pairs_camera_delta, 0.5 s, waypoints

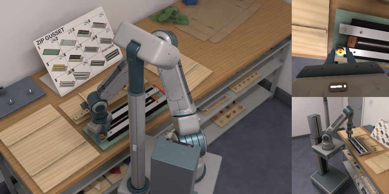R -192 172 1685, -1 68 73, 57 -60 57, 34. Base. Camera 1379, 0 -69 -72

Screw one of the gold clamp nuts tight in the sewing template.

position x=+0 y=+1 z=+0 rotation rx=-0.5 ry=+41.1 rz=+44.4 grip=-19 | base forward=+0 left=+0 turn_left=+0.0
